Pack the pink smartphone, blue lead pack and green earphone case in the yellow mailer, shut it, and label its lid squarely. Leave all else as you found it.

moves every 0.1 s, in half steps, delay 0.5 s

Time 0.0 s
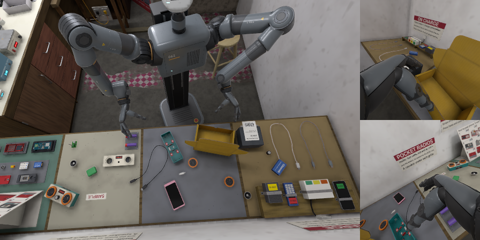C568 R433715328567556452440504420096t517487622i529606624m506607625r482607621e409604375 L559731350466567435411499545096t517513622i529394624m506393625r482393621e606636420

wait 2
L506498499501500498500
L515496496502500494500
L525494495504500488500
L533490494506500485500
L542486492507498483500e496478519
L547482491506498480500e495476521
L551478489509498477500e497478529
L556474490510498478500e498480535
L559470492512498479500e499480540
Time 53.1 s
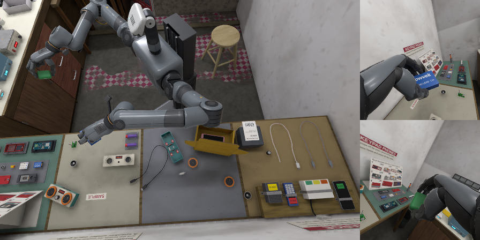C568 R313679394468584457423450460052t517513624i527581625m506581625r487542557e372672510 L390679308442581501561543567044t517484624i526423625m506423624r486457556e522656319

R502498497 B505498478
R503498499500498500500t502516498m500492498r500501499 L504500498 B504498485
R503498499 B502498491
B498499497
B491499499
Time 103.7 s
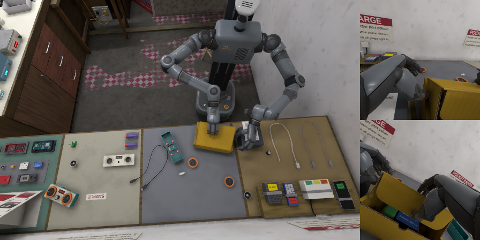C568 R542743333505589455483457412053t517511624i527581625m506581625r484580621e474718433 L578749312433567468480525595052t517487624i527418625m506418624r484418621e674734406

R498514496518500495500r500499500
R499512497512500496500t501509499 Lt495508500
Lt495509500
hold
hold
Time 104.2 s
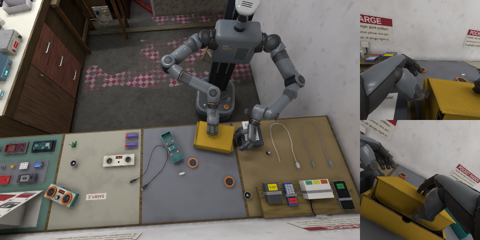C568 R542746334508594467482469407055t516510624i527580625m506583624r484582621e474717433 L578749312433566467479526594052t517487623i527418625m506418624r484418621e674734406

R501500503509500497500 L505502496t499497500i500505499m500505500r501506500
R503490509515500496500 L515488496t500490500i499511500m500511501r501511500
R509484523523500494500t501507500r500499500e501472496 L533462501499496502500i499512500m500512501r501512500
R514486536528500495500t501506500r500499500e503470495 L549438510498488506500t501489500i500505500m500507500r500505500
R516506537526500494500i500500499e502482497 L560434529498480513500t501497500i500505500m500505500r500504500
R512528528523500494500t500497500i500503500m500497500r500499500e503500495 L564442544499472519500t500497500
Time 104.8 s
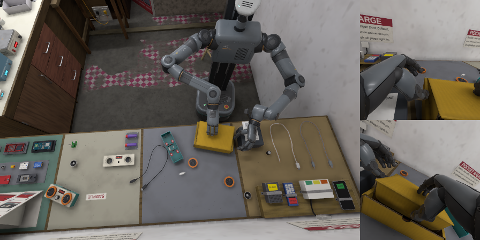C568 R543747334508595471482473405054t516510624i526578625m506583624r484582621e475716432 L578749312433566467479526594053t517487624i527418625m506418624r484418621e674734406

R506538516518500495500m500497500e502508497 L565450547501470520500t500499499m500502499
R503534507514500497500 L563452546501468520500t501491498i500506499m500504499
R499524504508500498500i500501500m500497500 L551462545502468521500t500499500i500500499m500501500r500501500e527508528
R498512503506500499500m500497500 L539474542507470522500i500499500
R493494503501500496500 L524490536511474522500
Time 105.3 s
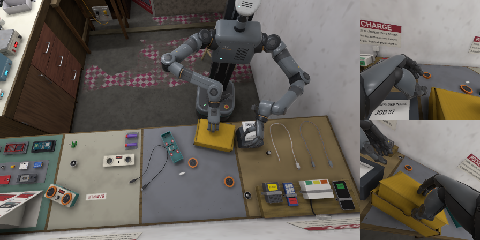C568 R545745341512599489481491402047t517517623i526577625m506583625r484582621e475711431 L588737315433563461470525592031t517477624i526429625m506430625r485429621e681731410

R483476503495500494500 L513500531515474525500m500499500
R463454497484500491500m500499500 L505506528517474524500
R444444490478500490500m500501500 L503508531517476524500
R422456480479500488500 L501510530516476523500
R405476469481500489500 L502512528517476524500
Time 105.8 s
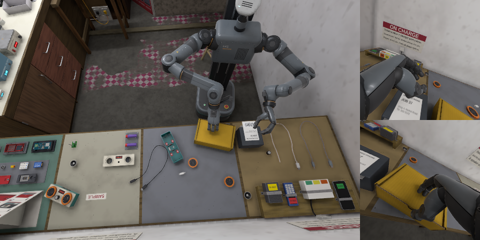C568 R546751344514599499482502402051t517513623i527580625m506582624r484581621e476712430 L602726327436551443441515580024t517473623i525433624m506433625r486432621e691732419

R400488462481502489500m500501500 L501510527516478526500
R399490460481502489500 L501512527516478526500
R408490464482500490500e485494536 L501512527513478526500e491500492
R417490469483500493500 L502512526512478528500e505478493
R438492477486502495500 L502512526512478528500e502480494
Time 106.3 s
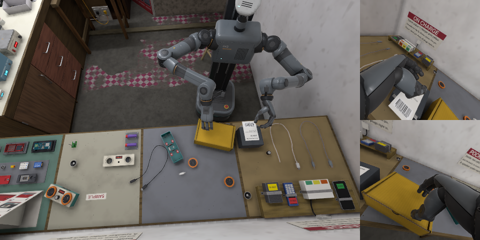C568 R534741341522596486481490402051t517513623i527581625m506580624r484581621e468710440 L605727335439545435424489564026t517475624i525432625m506432625r486432621e689736418

R463496487491502496500 L500512524511480530500e504488498
R483500493 L499516523508482530500e500494500
L500514522508482530500e499506502
L499514523507480532500e502502501
L497516522507480532500e503502502
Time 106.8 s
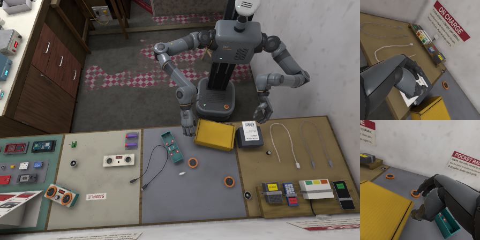C568 R509737330531590470480476405051t517513623i527581625m506581624r484581621e463709451 L605730343443538428419461543026t517475624i525432625m506432625r486432621e687737416

L497514522507482532500e499508504
L496514524507482532500e502502504
L497514522507482532500e501504503
L497514522507482532500e497516505
L497514522507480532500e501508503
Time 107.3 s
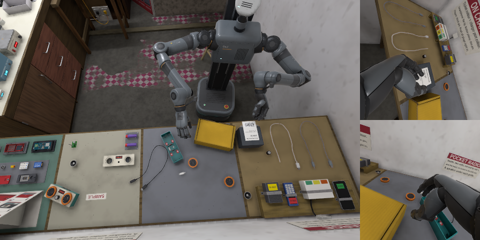C568 R504737328532589467478473406051t517513623i527581625m506581624r484581621e463710452 L605733349448528420428436525026t517475624i525432625m506432625r486432621e687736416

L497512522508480530500e502502501
L497514522507482532500
L496516519507482532500
L495524514507480532500
L495532507507480532500
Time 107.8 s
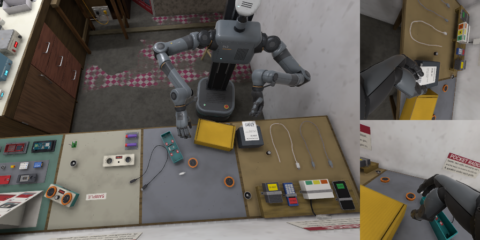C568 R504737328532589467478473406051t517513623i527581625m506581624r484581621e463710452 L604737355456518412448415509026t517475624i525432625m506432625r486432621e687738417

L496542499506482531500
L496546495507482529500
L496538495506486523500
L498526496503490517500
L499514497
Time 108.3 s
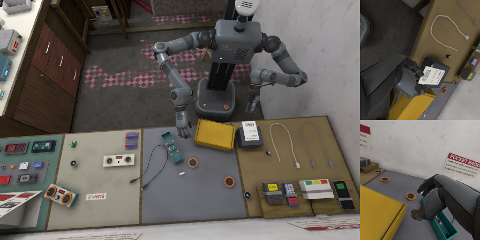C568 R504737328532589467478472406051t517513623i527581625m506581624r484581621e463710452 L603741360468512406475403496026t517475624i525432625m506432625r486432621e686743419

hold
hold
hold
L500500493
L499500484
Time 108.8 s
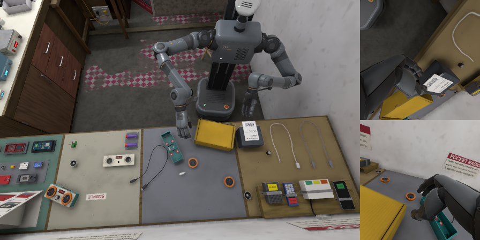C568 R504737328532589467478473406051t517513623i527581625m506581624r484581621e463710452 L602751359480510403499401490026t517475624i525432625m506432625r486432621e685752424

L497502476
L498502472
L497502469
L498502472
L500502476
L501502481
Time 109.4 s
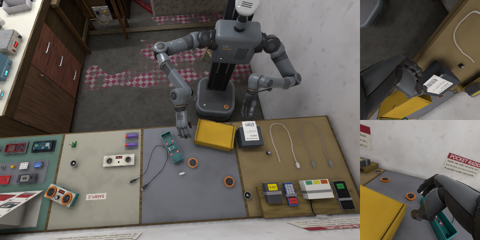C568 R504737328532589467478472406051t517513623i527581625m506581624r484581621e463710452 L603752357481510402500401490026t517475624i525432625m506432625r486432621e685752424

L501500491
hold
hold
hold
L500502500t500495500i499505500m500505500r500505500
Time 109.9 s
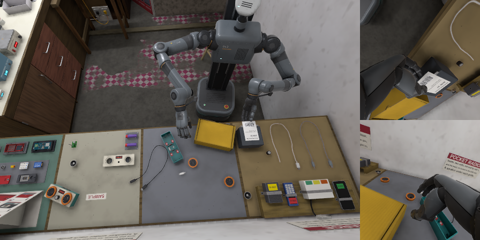C568 R504737328532589467478473406051t517513623i527581625m506581624r484581621e463710452 L602753349481510402500401490026t517475624i525432625m506432625r486432621e683752422

hold
L500502500t500495500i499506500m500505500r500505500
Lt500495500i499506500m500505500r500505500
Lt500496500i499506500m500505500r500505500
Lt500496500i499506500m500505500r500505500
Lt500495500i499506500m500505500r500505500
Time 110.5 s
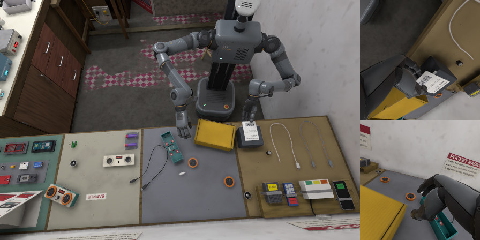C568 R504737328532589467478473406051t517513623i527581625m506581624r484581621e463710452 L602753348480510402500401490025t517474624i525432625m506433625r486433621e683752422

Lt500495500i499506500m500505500r500505500
Lt500495500i499505500m500505500r500505500
Lt500495500m500505500r500505500
Lt500495500
L500498500t500495498i500506498m500501499r501506500
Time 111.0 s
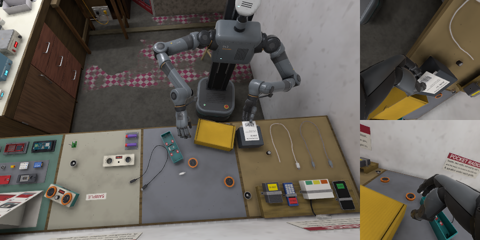C568 R504737328532589467478473406051t517513623i527581625m506581624r484581621e463710452 L602753348480510402500401490009t517467624i524442625m506441625r486441621e683752422

L501490503t501489496i499509497m500502498
L501482503t502485493i499511495m500504497
L501474506t502485494
L502468508
L502466508
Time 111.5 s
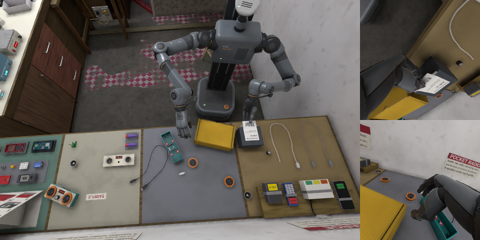C568 R504737328532589467478472406051t517513623i527581625m506581624r484581621e463710452 L602753348480510402500401490000t517462624i524447626m506447625r487448621e683752422

L503462507t502487495
R500500500 L505448511
L509432511502502501500
L521422495504508501500e501474484
L533422474506514499500e505474489
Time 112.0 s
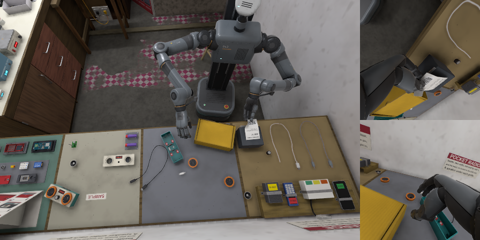C568 R504737328532589467478472406051t517513623i527581625m506581624r484581621e463710452 L603748349480510402500401490000t517460623i524449625m506447624r487452621e682750420

L539432461506518499500
L538444458507518500500
L527462468506512499500
L516476480503506499500
L506490492500502500500
